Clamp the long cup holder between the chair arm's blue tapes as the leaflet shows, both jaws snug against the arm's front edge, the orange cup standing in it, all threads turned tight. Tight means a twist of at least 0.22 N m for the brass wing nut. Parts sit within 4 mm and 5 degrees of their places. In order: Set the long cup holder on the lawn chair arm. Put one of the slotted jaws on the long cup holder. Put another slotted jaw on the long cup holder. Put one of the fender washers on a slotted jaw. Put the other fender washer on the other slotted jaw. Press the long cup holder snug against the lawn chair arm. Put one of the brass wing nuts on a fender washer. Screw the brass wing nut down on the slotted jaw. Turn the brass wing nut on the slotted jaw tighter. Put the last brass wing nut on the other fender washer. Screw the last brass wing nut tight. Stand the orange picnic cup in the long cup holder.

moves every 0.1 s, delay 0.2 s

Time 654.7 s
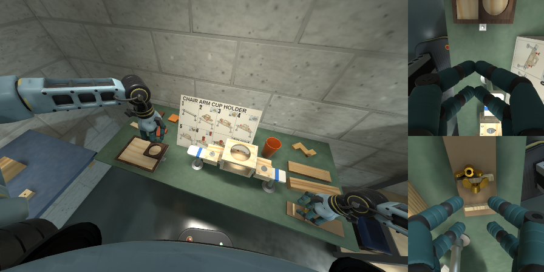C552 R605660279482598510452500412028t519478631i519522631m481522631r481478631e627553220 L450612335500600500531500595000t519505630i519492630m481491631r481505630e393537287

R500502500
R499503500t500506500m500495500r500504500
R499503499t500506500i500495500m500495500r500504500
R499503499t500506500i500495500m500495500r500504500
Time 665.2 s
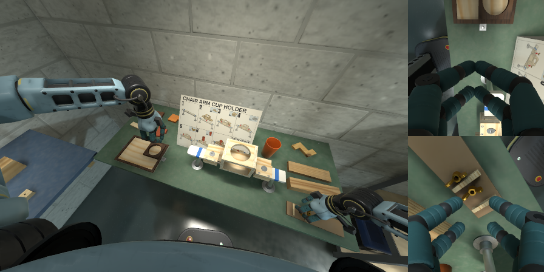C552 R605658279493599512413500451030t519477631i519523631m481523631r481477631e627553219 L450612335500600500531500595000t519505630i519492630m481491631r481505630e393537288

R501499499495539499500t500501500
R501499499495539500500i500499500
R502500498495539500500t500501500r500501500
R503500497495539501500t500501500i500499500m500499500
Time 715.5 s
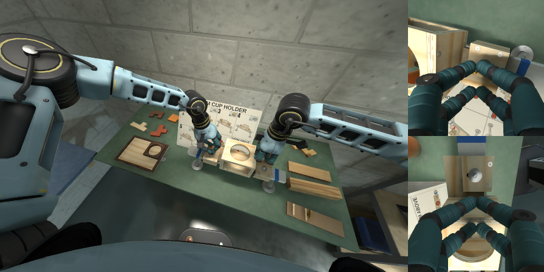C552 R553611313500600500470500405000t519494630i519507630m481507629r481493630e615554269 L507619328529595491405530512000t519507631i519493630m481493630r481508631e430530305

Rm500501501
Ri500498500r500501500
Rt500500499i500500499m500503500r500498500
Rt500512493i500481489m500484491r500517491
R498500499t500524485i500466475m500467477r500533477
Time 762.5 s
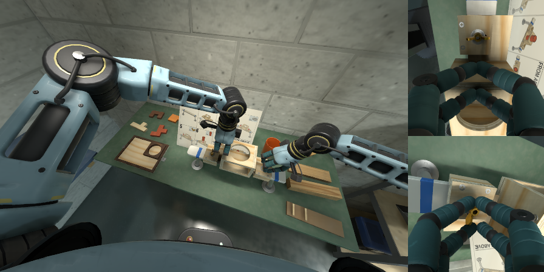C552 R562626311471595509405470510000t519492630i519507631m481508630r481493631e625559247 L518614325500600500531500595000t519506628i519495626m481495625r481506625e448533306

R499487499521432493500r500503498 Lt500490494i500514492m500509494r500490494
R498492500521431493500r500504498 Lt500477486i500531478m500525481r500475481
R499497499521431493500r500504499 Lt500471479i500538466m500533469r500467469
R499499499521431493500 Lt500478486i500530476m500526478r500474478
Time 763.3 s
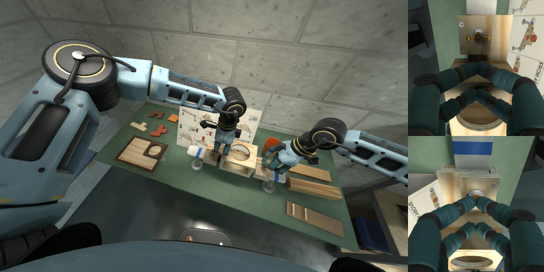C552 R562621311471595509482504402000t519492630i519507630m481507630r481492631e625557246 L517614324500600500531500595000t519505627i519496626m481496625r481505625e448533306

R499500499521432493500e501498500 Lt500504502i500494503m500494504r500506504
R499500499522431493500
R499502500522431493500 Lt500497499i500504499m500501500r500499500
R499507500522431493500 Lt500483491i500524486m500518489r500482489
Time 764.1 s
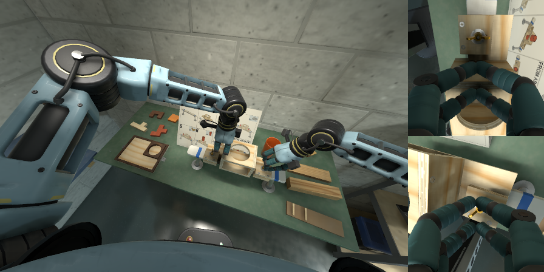C552 R562623311470595509596529503000t519492630i519507630m481507630r481493631e625558247 L518614325500600500531500595000t519505628i519495627m481495625r481505625e448533307

Lt500494496i500510494m500508496r500492496
Lt499500500i500501499m500499501r500500501
Lt500504502i500494502m500493504r500506504
Lt500504502m500494504r500506504
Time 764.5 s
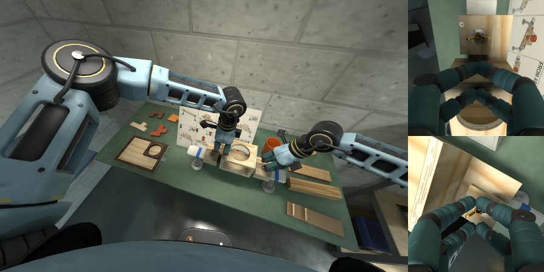C552 R562623311471595509595528517000t519492630i519507630m481507630r481493631e625558247 L517614325500600500531500595000t519506628i519495626m481495625r481506625e448533307

Li500496502
Lt500490495i500514493m500510495r500490495
Lt500477486i500531478m500525481r500475481
Lt500471479i500538467m500533469r500467469
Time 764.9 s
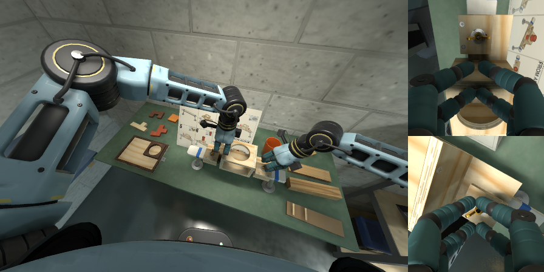C552 R562623311471595509595528517000t519492630i519507630m481507630r481493631e625558247 L518614325500600500531500595003t519510630i519490628m481493627r481507627e448533307

Lt500476483i500533472m500529474r500471474
R499501499496513501500 Lt500482488i500526481m500522483r500478483
R499506499489535504500 Lt500488493i500518488m500515490r500485490
R499507499483555506500e499499503 Lt500494497i500510495m500508497r500492497
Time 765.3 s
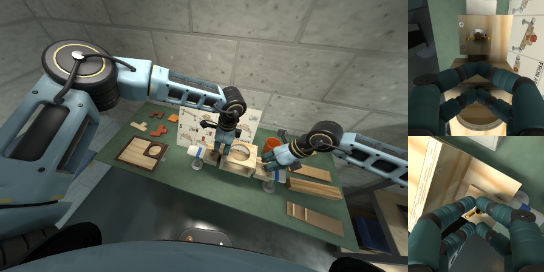C552 R562623311471595509595528516000t519492630i519507630m481507630r481493631e625558247 L517614324500600500531500595000t519505627i519496626m481496625r481505625e447533306

R499505499480565506500 Lt500500501i500501500m500500502r500500502
R499502498479568506500 Lt500504502i500494503m500494504r500506504
R499501499479569507500 Lt500504502m500494504r500506504
R499501499479569507500r500502499
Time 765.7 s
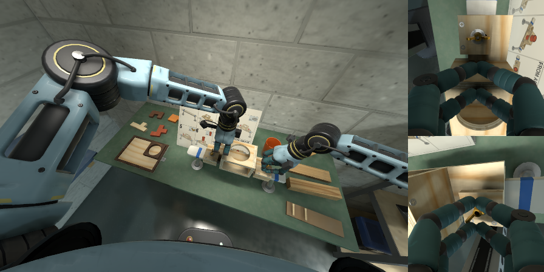C552 R562626311470595509581530450000t519492630i519506630m481507630r481493631e625558247 L518614325500600500531500595000t519507629i519495627m481494626r481506626e448533307

R499500500478569507500 Lt500489494i500515491m500511493r500489493
R499500500478569507500 Lt500476484i500532476m500526479r500474479
R499500500478569507500r500503499 Lt500471479i500538467m500533469r500467469
R499500500479569507500 Lt500479486i500529477m500525479r500475479
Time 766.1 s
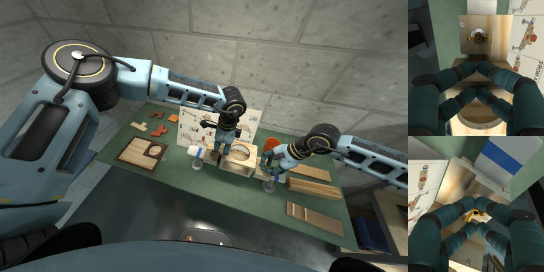C552 R562626311470595509511513402000t519492630i519507630m481507630r481493630e625559247 L518614325500600500531500595000t519506628i519495626m481494626r481506626e448533307

R499500499479569507500r500501500e500498501 Lt500485492i500521486m500518488r500482488
R499501499478569507500r500499500 Lt500491496i500513492m500511494r500489494
R499501499478569507500r500497501 Lt500497499i500504498m500503500r500497500
R499501499478569507500r500495502 Lt500503502i500495503m500494504r500506504
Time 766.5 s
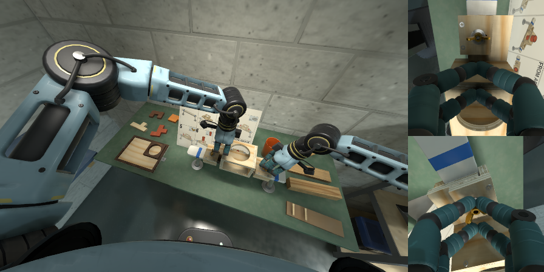C552 R562626311470595510433487427000t519492630i519507630m481509631r481496629e625559247 L518615325500600500531500595000t519506627i519496626m481495625r481505625e448533307

R500501499478569507500r500493503 Lt500504502i500494503m500494504r500506504
R500498499486543504500r500492504
R500494499500498500500r500492504 Lt500495498i500506497m500502499r500497499
R499489499513458496500r500494503 Lt500482490i500525484m500519487r500481487
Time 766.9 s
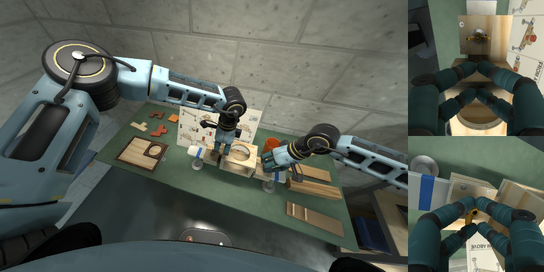C552 R562626311471595510405470506000t519492630i519507630m481508630r481494630e625559247 L518614325500600500531500595001t519509630i519492628m481493626r481507626e448533307

R499486499519438494500r500498501e501494500 Lt500472481i500538469m500531472r500468472
R498487499521432493500r500504498 Lt500476483i500533472m500529474r500471474
R498492499522431493500r500506497 Lt500482489i500525482m500522484r500478484
R498496499522431493500 Lt499488493i500517489m500515491r500485491
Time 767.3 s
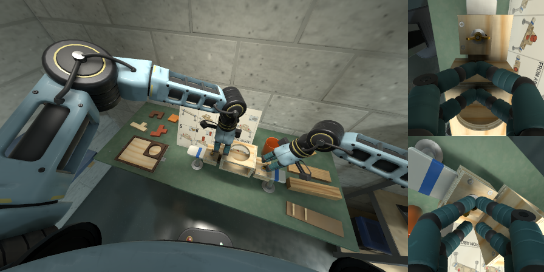C552 R562622311470595509412476460000t519492630i519507630m481507630r481488633e625558247 L517614325500600500531500595000t519505628i519496626m481496625r481505625e447533307

R499499499521431493500 Lt499494497i500509495m500507497r500493497
R499499499521431492500 Lt500500501i500500501m500499502r500501502
R499500499522432493500 Lt500504502i500494502m500494504r500506504
R498500499522432493500 Lt500504502i500494502m500494504r500506504
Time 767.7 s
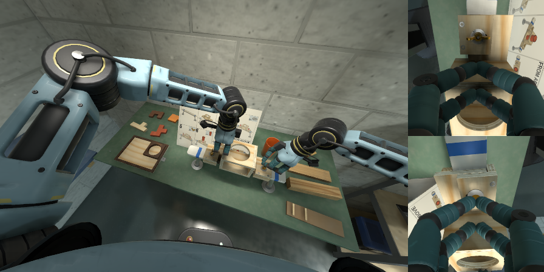C552 R562621311470595509473501404000t519492630i519507630m481507630r481492631e625557247 L517614325500600500531500595000t519506628i519495626m481495625r481506625e448533307

R499500499522432493500e499498502
R499499499522431493500 Lt500489494i500516492m500511494r500489494
R499499500521431493500 Lt500476485i500533477m500526480r500474480
R499502499521431493500 Lt500471479i500538467m500533469r500467469
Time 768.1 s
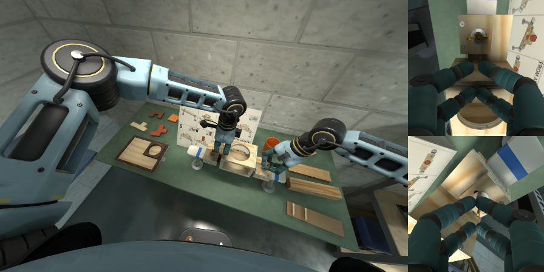C552 R562621311471595509555525420000t519492630i519507630m481507630r481492631e625558247 L518614325500600500531500595003t519510630i519490628m481493627r481508627e447533307

R499508499521431493500 Lt500479486i500529477m500525479r500474479
R499511499514457496500 Lt500485491i500521485m500518487r500482487
R499513499500502500500 Lt500491495i500513492m500511494r500489494
R499510499488542504500 Lt500497499i500504498m500503500r500497500
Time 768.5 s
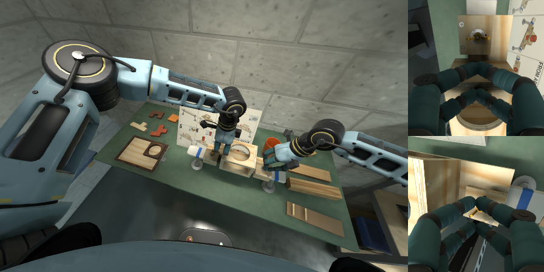C552 R562623311470595509595530495000t519492630i519507630m481507630r481492631e625558247 L517614325500600500531500595000t519505628i519496626m481495625r481505625e448533306

R499506499481563506500e500500501 Lt500503502i500495502m500494504r500506504
R499502498479568507500e499499502 Lt500504502i500494503m500494504r500506504
R499500499478569507500
R499500499478569507500r500503499 Lt500495498i500506498m500503499r500497499
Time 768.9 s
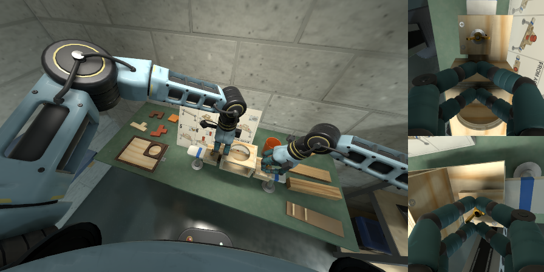C552 R562626311470595510581530449000t519492630i519506630m481507630r481492631e625559247 L518614325500600500531500595000t519507629i519493627m481494626r481507626e448533307

R499500500478569507500r500502499 Lt500482490i500525484m500519487r500481487
R499500500479569507500r500503499 Lt500472481i500538469m500532472r500468472
R499500500479569506500r500503498 Lt500476483i500533472m500529474r500471474
R499500499478569506500e500499502 Lt500482488i500526481m500522483r500478483
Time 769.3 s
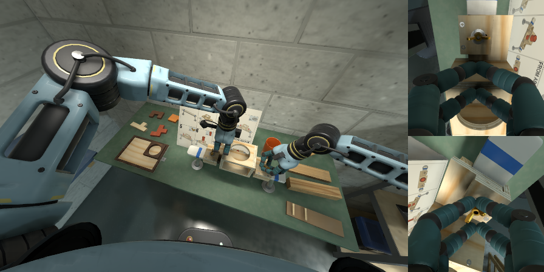C552 R562626311470595509511513401000t519492630i519507630m481507630r481493630e625559247 L518614325500600500531500595000t519505628i519495626m481495625r481505625e448533307

R499500499478568507500 Lt500488493i500518488m500515491r500485491
R499500499478568507500r500500501 Lt500494497i500509495m500507497r500493497
R500500499479569507500i500498500r500498502 Lt500501501i500501500m500499502r500501502
R500501499479569507500r500496503 Lt500504502i500494502m500494504r500506504
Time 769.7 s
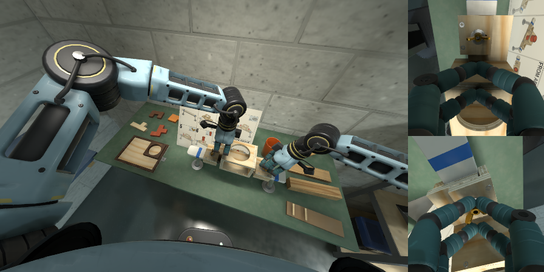C552 R562626311471595509433486427000t519492630i519507630m481509631r481496629e625559247 L518614325500600500531500595000t519505628i519495626m481495625r481505625e448533307

R500501499479569507500i500499499r500493504 Lt500504502m500494504r500506504
R499499499486543505500i500500499r500491504
R499494499500498500500r500491503e500496502 Lt500489495i500515492m500511494r500489494
R499490499512458496500r500492502 Lt500476485i500532477m500526480r500474480
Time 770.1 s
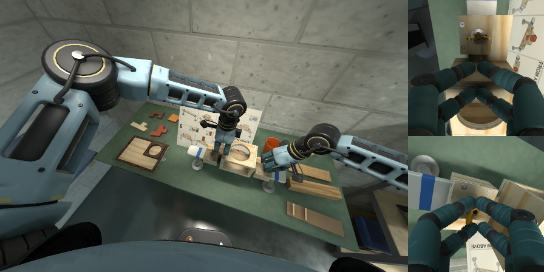C552 R562626311471595510405470506000t519492630i519507630m481509631r481494631e625559247 L518614325500600500531500595002t519509630i519491628m481493627r481507627e448533307

R499486499519438494500i500499500r500496500 Lt500471479i500538467m500533469r500467469
R498487499521432493500r500503498 Lt500479486i500529478m500526479r500474479
R498492499522431493500r500506498 Lt500485491i500521486m500518487r500482487
R498497498522431493500r500506498 Lt500491495i500513493m500511494r500489494
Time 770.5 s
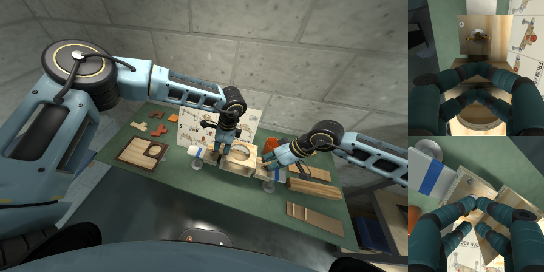C552 R562622311470595509412476460000t519493630i519507630m481507630r481487633e625558247 L517614325500600500531500595000t519505628i519496625m481496625r481505625e447533306

R499499499521431493500 Lt500497498i500504498m500503499r500497499
R499499499521432493500 Lt500503502i500495503m500494504r500506504
R499499499522432493500r500502499e499498502 Lt500504502i500494503m500494504r500506504
R499500499522432493500
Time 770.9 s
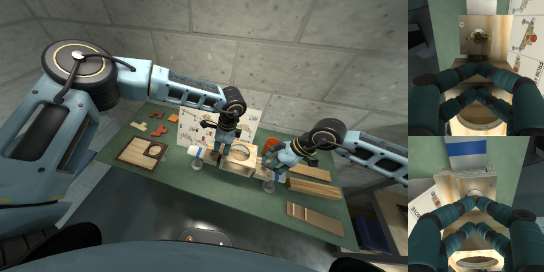C552 R562621311470595509473501404000t519493630i519507630m481507630r481492631e625558246 L517614325500600500531500595000t519507628i519495626m481494625r481506625e448533307

R499500499522431493500 Lt500495498i500506497m500503499r500497499
R499500500522431493500 Lt500481490i500525484m500519487r500480487
R499499500522431493500 Lt500471481i500538469m500532472r500468472
R499502499522432493500 Lt500476483i500533473m500529474r500471474
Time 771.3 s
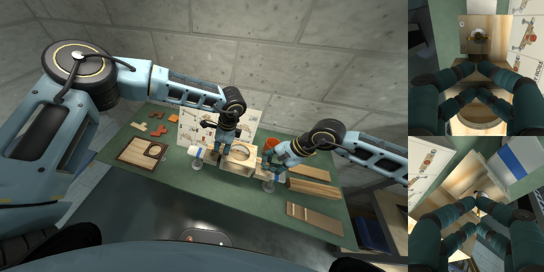C552 R562621311470595509555525420000t519493630i519507630m481507630r481492630e625558247 L518614325500600500531500595000t519507629i519493627m481493627r481507627e448533307

R499507499522432493500 Lt500482488i500525481m500522483r500478483
R499509499518444494500 Lt500488493i500517489m500515491r500485491
R499506499510466496500 Lt500494497i500509495m500507497r500493497
Lt500501500i500499500m500499502r500501502
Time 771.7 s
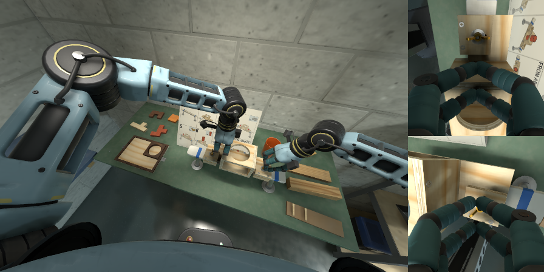C552 R562623311470595510595530495000t519493630i519507630m481507630r481492630e625558246 L517614325500600500531500595000t519505628i519496626m481495625r481505625e448533306

Lt500504502i500494503m500494505r500506505
Lt500504502m500494504r500506504
Li500496502
Lt500487493i500517490m500513492r500487492
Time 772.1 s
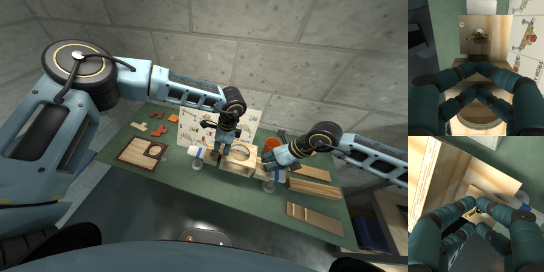C552 R562624311471595509595528516000t519493630i519507630m481507630r481492630e625559247 L518614325500600500531500595000t519508629i519493627m481494627r481507627e448533307

Lt500475483i500534474m500527477r500473477
Lt500471479i500538467m500532469r500467469
Lt500479486i500529477m500525479r500475479
Lt500485491i500522485m500518487r500482487
